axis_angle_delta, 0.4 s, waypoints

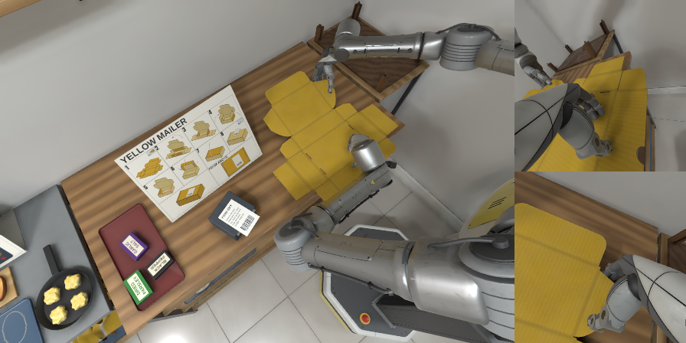R 751 -163 56, -45 23 -86, 86 -13 -49, 61, tips 12 13 134, 25 90 135, 6 90 136, -11 89 131. L 446 -56 18, 0 -1 -100, -65 76 -1, 49, tips 13 -17 134, 25 -83 135, 6 -83 135, -11 -83 131. Base. Camera 258 496 916, 37 -22 -90, -59 -80 -5

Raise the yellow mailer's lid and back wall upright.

right position: -2.4 -0.1 5.3; rotation: 0.07 -0.34 0.94 1.8; gripper: 7.9; thumb: -0.2 -1.1 0.0; index: 0.0 1.2 0.0; middle: 0.0 1.0 -0.1; ring: 0.0 1.1 0.0
left position: 0.3 0.4 -1.1; rotation: 0.79 -0.52 0.33 0.5; gripper: 4.7; thumb: 0.1 -0.4 0.0; index: 0.0 0.0 0.0; middle: -0.1 -0.2 0.1; ring: 0.0 -0.1 0.0
base: 0.0 0.0 0.0
